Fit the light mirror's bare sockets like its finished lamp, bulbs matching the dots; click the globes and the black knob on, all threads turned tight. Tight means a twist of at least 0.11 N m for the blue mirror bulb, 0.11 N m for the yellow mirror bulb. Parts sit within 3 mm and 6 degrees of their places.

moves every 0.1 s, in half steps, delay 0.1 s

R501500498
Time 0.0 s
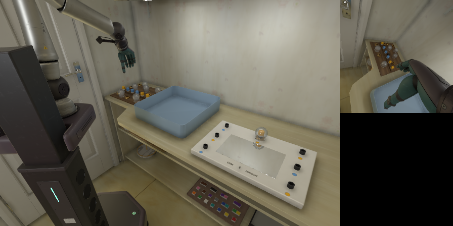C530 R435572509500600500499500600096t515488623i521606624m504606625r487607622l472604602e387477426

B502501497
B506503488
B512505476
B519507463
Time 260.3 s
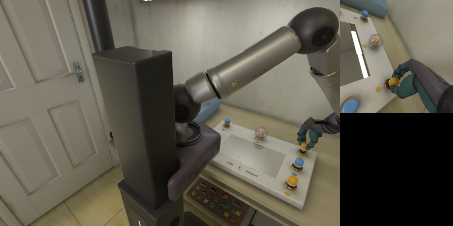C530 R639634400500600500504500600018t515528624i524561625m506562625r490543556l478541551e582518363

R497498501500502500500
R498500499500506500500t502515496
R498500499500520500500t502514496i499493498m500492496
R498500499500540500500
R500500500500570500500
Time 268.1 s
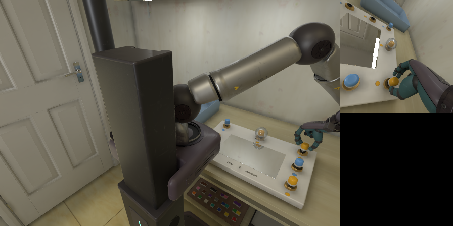C530 R639634400501600500444501583032t515523624i524570625m506570626r490540566l478539560e588529370

R496498498499358502500
R497498501499358502500
R497498501499362502500
R498498504499394502500
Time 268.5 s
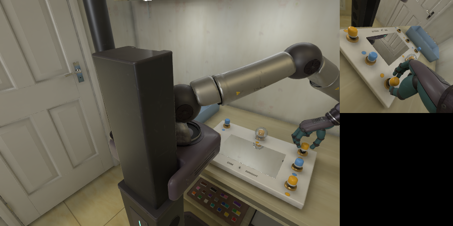C530 R639634399501600500404501529032t515523624i524570625m506570626r490540566l478539560e591538378

R498498504499436502500
hold
R497498501
hold
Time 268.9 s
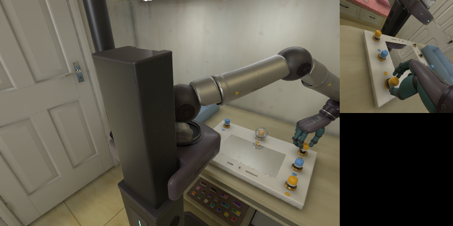C530 R639634400500600500400500492032t515523624i524570625m506570626r490540566l478539560e591542385

hold
Rt500504500i500496500m500496500
R496500498t500505500i500495500m500494500
R496500498502502501500t500505500i500495500m500494500
Rt500505500i500495500m500494500
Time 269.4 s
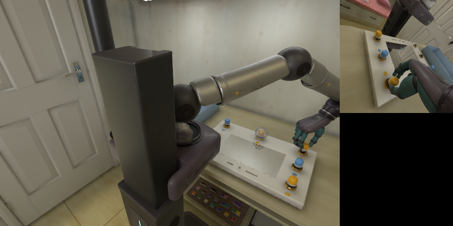C530 R639634400500600499400500492024t515527625i524566625m506566626r490540566l478539560e591543386

R496498500500504500500t500502499i500499499m500499499
R496498500500510500500t501511497i499496499m500495498r500500498l501500499
R496498500501528498500t502520494i499492498m499492496r500500497l501500497
R496498498500550500500t502524492i499491497m499490496r500500497
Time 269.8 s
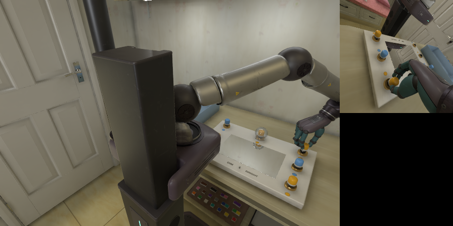C530 R639634400500600500400500494021t515528624i524563625m507563625r490540566l479539559e591543385

R496498500500582500500t503526490i498490496m499490495r500500497l501500497
R496498500500608500500r500500497e496462445
R495498502500628500500t504525491r500500497l501501498
R496498503502636501500r500500497l500500498
